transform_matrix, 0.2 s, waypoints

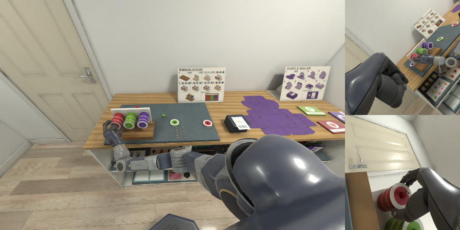R 677 -9 125, 86 -50 2, 34 62 70, 56, tips 15 11 124, 24 83 125, 6 82 125, -10 42 56, -22 42 51. L 438 344 348, 24 -35 -91, -52 74 -42, 0, tips 21 -44 80, 18 -47 124, 6 -44 74, -10 -40 66, -22 -39 60. Base. Head -33 42. Camera 104 -43 633, 62 -40 -67, -54 -84 0
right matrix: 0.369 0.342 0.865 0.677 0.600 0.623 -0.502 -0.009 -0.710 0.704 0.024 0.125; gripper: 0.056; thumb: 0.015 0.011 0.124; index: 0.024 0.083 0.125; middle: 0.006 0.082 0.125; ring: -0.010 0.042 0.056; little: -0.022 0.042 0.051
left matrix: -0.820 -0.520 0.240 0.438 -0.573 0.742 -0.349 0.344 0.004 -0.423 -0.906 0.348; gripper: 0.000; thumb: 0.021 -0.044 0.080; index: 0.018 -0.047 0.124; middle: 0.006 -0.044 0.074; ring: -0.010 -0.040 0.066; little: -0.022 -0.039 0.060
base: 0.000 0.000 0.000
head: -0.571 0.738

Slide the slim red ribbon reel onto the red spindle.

right matrix: 0.378 0.332 0.864 0.678 0.615 0.608 -0.502 -0.010 -0.692 0.722 0.025 0.124; gripper: 0.041; thumb: 0.015 0.016 0.124; index: 0.024 0.080 0.125; middle: 0.006 0.079 0.125; ring: -0.010 0.043 0.056; little: -0.021 0.041 0.051
left thumb: 0.021 -0.044 0.081; index: 0.017 -0.048 0.124; middle: 0.006 -0.043 0.074
head: -0.568 0.738
